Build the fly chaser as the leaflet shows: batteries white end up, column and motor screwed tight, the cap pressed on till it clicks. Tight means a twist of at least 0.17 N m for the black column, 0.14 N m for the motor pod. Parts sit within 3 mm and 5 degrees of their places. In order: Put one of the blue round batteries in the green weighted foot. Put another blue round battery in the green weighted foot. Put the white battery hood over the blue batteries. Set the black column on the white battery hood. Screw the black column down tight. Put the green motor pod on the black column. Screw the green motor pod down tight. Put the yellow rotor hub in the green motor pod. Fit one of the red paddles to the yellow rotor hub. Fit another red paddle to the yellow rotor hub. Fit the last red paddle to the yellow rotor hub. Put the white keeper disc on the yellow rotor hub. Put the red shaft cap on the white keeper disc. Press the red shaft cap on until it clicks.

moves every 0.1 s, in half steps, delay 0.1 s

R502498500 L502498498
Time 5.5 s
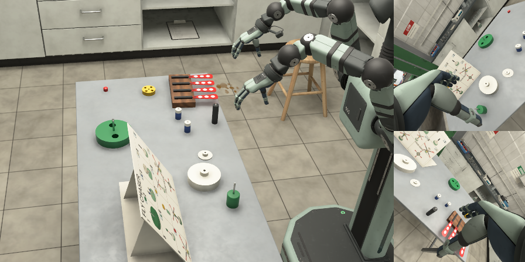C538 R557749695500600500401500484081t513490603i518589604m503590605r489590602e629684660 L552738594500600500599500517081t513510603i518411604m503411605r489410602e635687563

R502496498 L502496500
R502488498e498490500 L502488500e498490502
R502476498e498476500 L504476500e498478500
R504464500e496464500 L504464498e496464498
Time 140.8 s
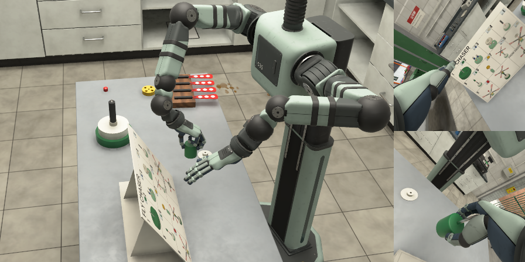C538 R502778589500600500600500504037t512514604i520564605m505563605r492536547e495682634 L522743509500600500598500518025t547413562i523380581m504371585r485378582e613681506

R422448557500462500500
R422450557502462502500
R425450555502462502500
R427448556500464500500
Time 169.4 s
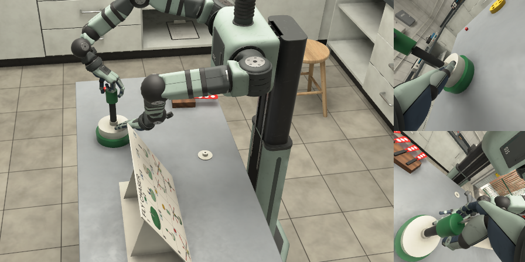C538 R428769650500600499599500483056t513505605i520573605m506573605r492534555e456683676 L453812635494600503581507442025t547413562i523380582m503371585r485378582e476712571

R504500500500418500500
R504500502500444500500 Lm499525519
R502500502502474500500 Lm499524519
hold
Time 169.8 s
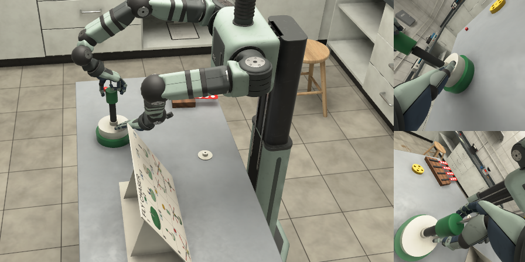C538 R429769650500600500594500535056t513505605i520573605m506573605r492534555e458686662 L453812635494600503581507442025t547413562i523380582m504371585r485378582e476712571

R500500502500500500500
hold
hold
Rt500502500i500497500m500498500
Rt500505500i500494500m500495500
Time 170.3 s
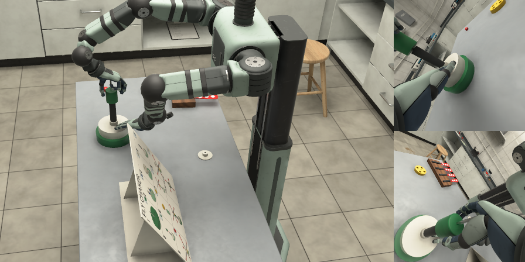C538 R429769650500600500593500536056t513505605i520573605m506573605r492534555e458686661 L453812635494600503581507442025t547413562i523380582m504371585r485378582e476712571

hold
Rt500505500i500495500m500495500 Lm498524518
Rt500504500i500495500m500495500
Rt500504500i500495500m500495500
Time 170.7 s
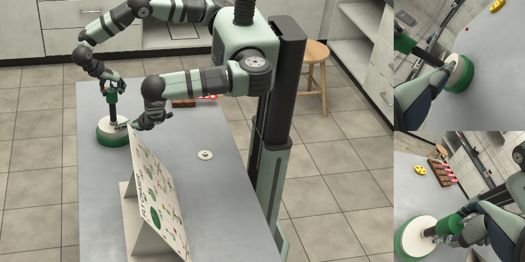C538 R429769650500600500593500536045t513510605i520567605m506568605r492534555e458686661 L453812635494600503581507442025t547413562i523380582m504371585r485378582e476712571

Rt500499500i500495500m500495500 Lm498524518
Ri500495500m500495500
Ri500501500m500495500
Ri500501500m500495500
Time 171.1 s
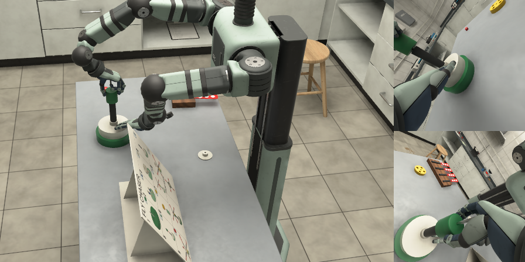C538 R429769650500600500593500536040t513509605i520563605m506561605r492534555e458686661 L453812635494600503581507442025t547413562i523380582m504371585r485378582e476712571

Rt500501500i500499500m499500500 Lm498525519
Rt500506500i500496500m500499500
Rt500507500m500498499r500500497
hold
R500502500500506500500t501506499i499496499m500497499
R500502500500526500500t501507499m500496499r500500498
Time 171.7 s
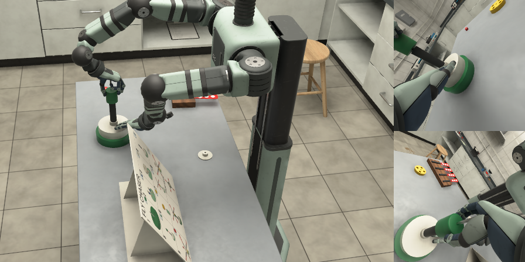C538 R429769650500600500593500536038t512511605i520563606m505561605r492534553e458686661 L453812635494600503581507442025t547413562i523380582m504371585r485378582e476712571

R498502500500550500500i499495499r500500498
R496500500500578500500t501508499r500500498
R496500502500598500500r500500498
R496500502500608500500t501509499i500494499m500495499r500500498
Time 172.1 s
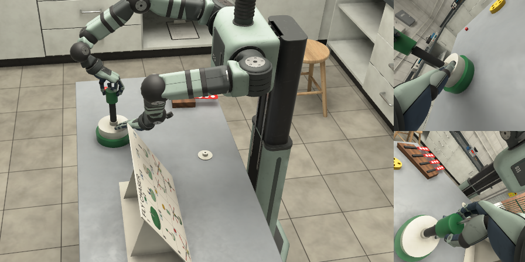C538 R429769650500600500600500494037t512512604i520563605m506561605r492534551e456685669 L453812635494600503581507442025t547413562i523380582m504371585r485378582e476712571

R496500502500610500500t502510499r500500498 Lm498525520
R494500501500610500500i499494499r500501498
R494500503500612500500
R495500506500610500500
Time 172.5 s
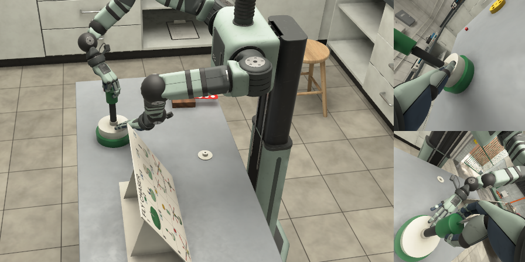C538 R428769650500600500566500425037t512512604i520563605m506561605r492535548e457678684 L453812635494600503581507442025t547413562i523380582m503371585r485378582e476712571

R495500506500608500500r500501499e527454557 Lm499525519
R497502508500610500500
R499502508502612500500
R499502508502610500500
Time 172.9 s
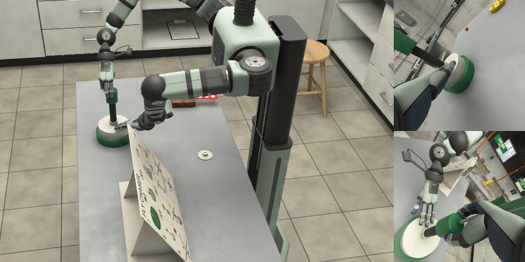C538 R427769651500600499493499400037t513512604i520563605m506561605r492536547e463668696 L453811635494600503581507442025t547413562i523380582m504371586r485378582e476712571

R501502508502608498500
R503502508502610498500
R503502508502608500500
R505502507502598500500e504480434
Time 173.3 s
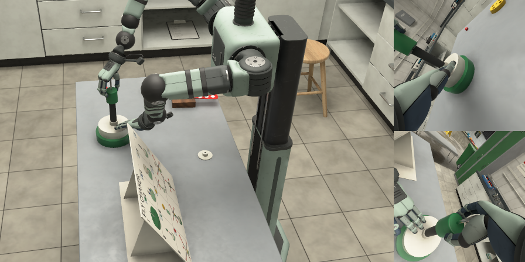C538 R427769652501600499424500435037t513513604i520563605m506561605r492536547e467661696 L453811635494600503581507442025t547413562i523380582m504371586r485378582e476712571

R505502507502590500500
R505502507502590498500
R506504505504590498500
R508504505504592498500t499509499i499492499m499494498
